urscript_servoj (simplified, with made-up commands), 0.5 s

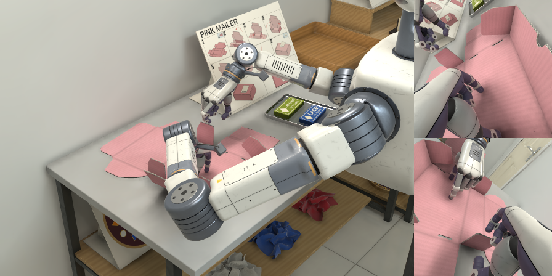R joints 44 22 -34 79 74 -77 -49, 601 -86 76, 4 14 -99, 23 96 14, 28, tips 16 17 107, 16 77 108, 6 44 75, -10 40 66, -21 39 59. L joints 54 42 -71 95 83 -53 -32, 521 99 17, 1 -1 -100, -26 97 -1, 50, tips 16 -1 124, 15 -88 126, 6 -44 72, -10 -40 64, -21 -39 58. Torso joints 671. Base. Camera -240 1121 967, 49 -68 -54, -81 -59 0
right: servoj([0.7712, 0.3888, -0.5870, 1.3734, 1.2841, -1.3371, -0.8573])
right: rq_move(179)
right: set_thumb([0.016, 0.017, 0.107])
right: set_index([0.016, 0.077, 0.108])
right: set_middle([0.006, 0.044, 0.075])
right: set_ring([-0.010, 0.040, 0.066])
right: set_little([-0.021, 0.039, 0.059])
left: servoj([0.9464, 0.7284, -1.2444, 1.6534, 1.4433, -0.9171, -0.5671])
left: rq_move(122)
left: set_thumb([0.016, -0.001, 0.124])
left: set_index([0.015, -0.088, 0.126])
left: set_middle([0.006, -0.044, 0.072])
left: set_ring([-0.010, -0.040, 0.064])
left: set_little([-0.021, -0.039, 0.058])
set_torso([0.671])
set_base([0.000, 0.000, 0.0000])

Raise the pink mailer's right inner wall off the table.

right: servoj([0.5669, 0.6118, -0.5057, 1.5214, 1.4340, -1.3455, -1.0139])
right: rq_move(178)
right: set_index([0.017, 0.077, 0.108])
right: set_middle([0.006, 0.044, 0.074])
right: set_little([-0.021, 0.039, 0.060])
left: servoj([0.9255, 0.7201, -1.2538, 1.6225, 1.4456, -0.9026, -0.5942])
left: rq_move(130)
left: set_thumb([0.015, -0.004, 0.124])
left: set_index([0.015, -0.089, 0.125])
left: set_ring([-0.010, -0.040, 0.065])
set_torso([0.669])
set_base([0.000, 0.000, -0.0003])
